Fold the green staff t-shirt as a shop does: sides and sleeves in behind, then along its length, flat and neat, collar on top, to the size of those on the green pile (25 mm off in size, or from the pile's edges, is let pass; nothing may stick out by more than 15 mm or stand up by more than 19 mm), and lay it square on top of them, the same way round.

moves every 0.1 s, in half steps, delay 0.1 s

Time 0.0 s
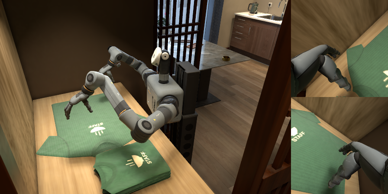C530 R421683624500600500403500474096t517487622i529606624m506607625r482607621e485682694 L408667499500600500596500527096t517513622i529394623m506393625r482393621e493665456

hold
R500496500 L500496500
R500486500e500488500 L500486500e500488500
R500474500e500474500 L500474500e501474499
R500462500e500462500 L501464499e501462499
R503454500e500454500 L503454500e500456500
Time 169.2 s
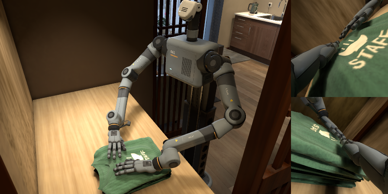C530 R459722473505589455508455411028t558603574i533642597m506653601r478644597e471657595 L482722438455589497589545505028t558397574i533357597m506347601r478355597e601652463

R500516500 L500516500
R500516500 L501518501
R500512500 L500512500
R500506500
hold
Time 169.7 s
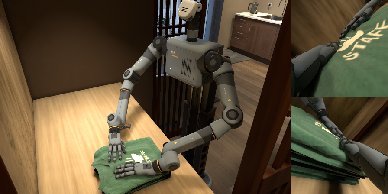C530 R459726473505589455508455411028t558603574i533643597m506653601r478644597e474659594 L482726438455589497589545505028t558397574i533357597m506347601r478355597e598650462

hold
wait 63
R500504500 L500504500
R500508500 L501508499
R500508500 L500508500
R500508500 L500506500
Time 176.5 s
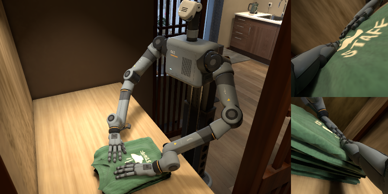C530 R460727473505589455508455411028t558603574i533643596m506653601r478644597e474660593 L482727438455589497589545505028t558397574i533357597m506347601r478355597e598650461

hold
hold
L500502500
Rt501500500
hold
hold
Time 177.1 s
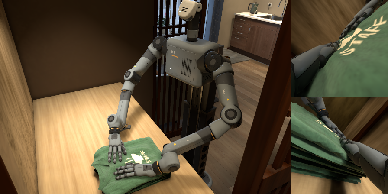C530 R460728473505589455508455411028t558603574i533643596m506653601r478644597e475660593 L482728438455589497589545505028t558397574i533357596m506347601r478355597e597650461

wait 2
Lt501500499
Rt499500500
R500494500 L500494500
R500486500 L500486500
R500480500 L500482500
R500480500 L500480500t500500501
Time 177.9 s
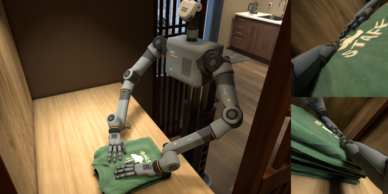C530 R460725473505589455508455411028t558603574i533643596m506653601r478644597e473659594 L482726438455589497589545505028t559397573i533357597m506347601r478355597e599650462

R500480500 L501480501
R501480501 L499480501
R500480500 L500480500t499500500
R500480500 L500480500
R499482501 L500480500
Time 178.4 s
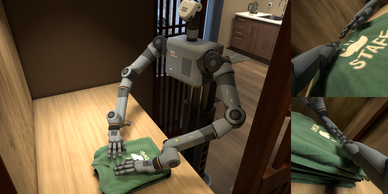C530 R460720473505589455508455411028t558603574i533643596m506653601r478644597e470656596 L482720438455589497589545505028t558397574i533357597m506347601r478355597e602652463

R501482501 L500480500
R506478500500508500500 L500476497500502500500
R507474501501518499500 L505476494501506499500e499454469
R510472501503522500500 L508472491501508499500e493432458
R510472501503522500500 L510472487500508497500e495436465
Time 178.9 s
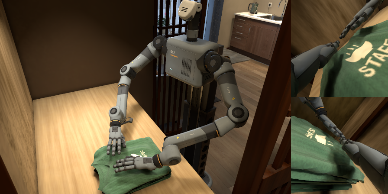C530 R461714473500590456498456410028t558603574i533643596m506653601r478644597e467653600 L483714437455590499589545502028t558397574i533357597m506347601r478355597e603644458

R511472502503522500500 L508472491500510497500e501464482
R511474502503522500500 L507472493500510497500
R510472501501522501500 L507470493500510497500
R511472500501522501500e493490499 L507472493503510497500
R507482501503516500500 L505482494501506499500
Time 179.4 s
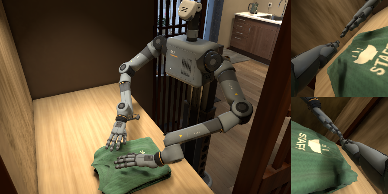C530 R463707474492590458481457412028t558603574i533643596m506653601r478644597e466652602 L485707435457590502590543494028t558397574i533357597m506347601r478355597e604639456

R503494500
R500500500500500500500 L500500500
hold
hold
hold
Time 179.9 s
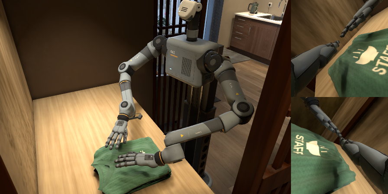C530 R463705474490591459477458412028t558603574i533643596m506653601r478644597e465650602 L485706434458591503590542493028t558397574i533357597m506347601r478355597e605639456

R497488500503506497500 L498488496501500496500
R493476502507512496500 L497476492500498492500
R492468503510516495500 L494468489500496489500
R490464507511518494500 L493464487500494489500
R489458509513520493500 L492456485500494486500
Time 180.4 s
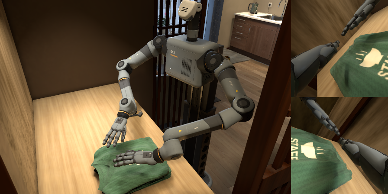C530 R461699475489593466466464413028t558603574i533643596m506653601r478644597e460644600 L484700432465594502593535495028t558397574i533357597m506347601r478355597e603631453

R490456507514522491500 L493454487500496486500
R489454506515524492500 L491454486500496486500
R486452506515524492500e484458479 L492454485500494483500
R487454507514522494500e487460479 L492452485500494483500
R487454507514522494500 L491454486501496484500
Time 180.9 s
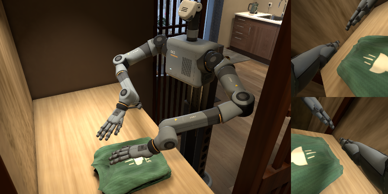C530 R458688477490597480447478418028t558603574i533643596m506653601r478644597e457635596 L483688428478597500597522500028t558397574i533357597m506347601r478355597e600625451

R487456507513522493500 L491456486500496486500
R490460505513520493500 L493460487498496487500
R492468503511516494500 L494466489500496489500
R492472503508512497500 L495474490500496492500e483478495
R494484503504508498500 L498486496500498494500e491486497
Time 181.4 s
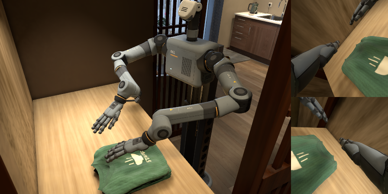C530 R455678479494600492432490428028t558603574i533643596m506653601r478644597e455628591 L482678424490599500599510504028t558397574i533357597m506347601r478355597e595619449

hold
hold
hold
R513496507501502499500 L511496505
R527492515 L526492511
R536488520501504499500 L539488514500500497500
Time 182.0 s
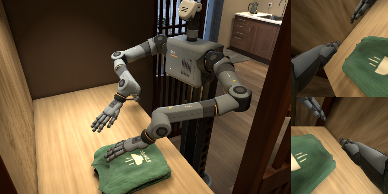C530 R457676480495600494429492430028t558603574i533643596m506653601r478644597e455627591 L483676425492600499600508504028t558397574i533357597m506347601r478355597e597616449

R543486524501506499500e497494503 L546486518501500496500
R547486525504506498500 L552486521501500496500
R549486527506506497500 L552484521501500496500
R552484527504506496500 L554484521501500496500
R553484528503508497500 L556484522501500496500
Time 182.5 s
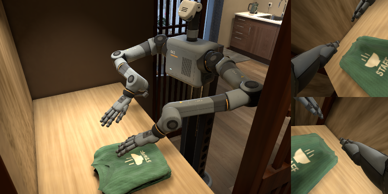C530 R469672487497600497425495434028t558603574i533643596m506653601r478644597e455627591 L496673430495600500600505504028t558397574i533357597m506347601r478355597e610609450

R553484528503508497500 L556484522500500494500
R552484530503506497500e501498493 L553482522
R546486527503506497500 L549486521501500496500
R542488523503506497500 L544488517501500496500
R537490519503504497500 L539490514
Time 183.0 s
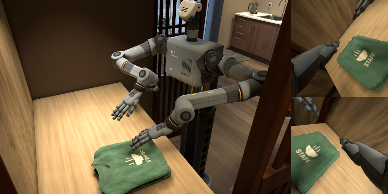C530 R483668495499600498421498439028t558603574i533643596m506653601r478644597e455628590 L511668436498600499600502504028t558397574i533357597m506347601r478355597e621599455

R529490516503504497500 L530490512500500497500
R517494511 L519494507
R506498503 L506498503501500499500
hold
hold
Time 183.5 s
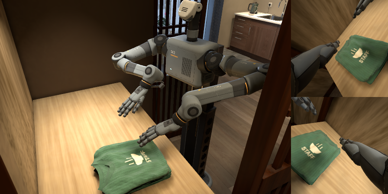C530 R488666498501600499419500441028t558603574i533643596m506653601r478644597e456629589 L517667438500600500600500504028t558397574i533357597m506347601r478355597e625596457

hold
hold
hold
hold
hold
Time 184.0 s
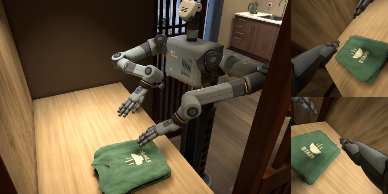C530 R488666498501600500420500441028t558603574i533643596m506653601r478644597e456628589 L516667438500600500600500504028t558397574i533357597m506347601r478355597e625596457

hold
hold
hold
hold
hold
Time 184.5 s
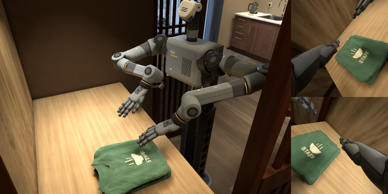C530 R488666498501600500420500441028t558603574i533643596m506653601r478644597e456628589 L516667438500600500600500504028t558397574i533357597m506347601r478355597e625596457

hold
hold
hold
hold
hold
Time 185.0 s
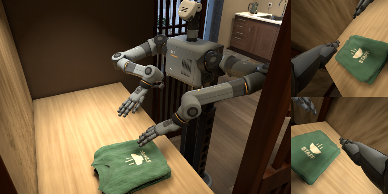C530 R488666498501600500420500441028t558603574i533643596m506653601r478644597e456628589 L516667438500600500600500504028t558397574i533357597m506347601r478355597e625596457

done
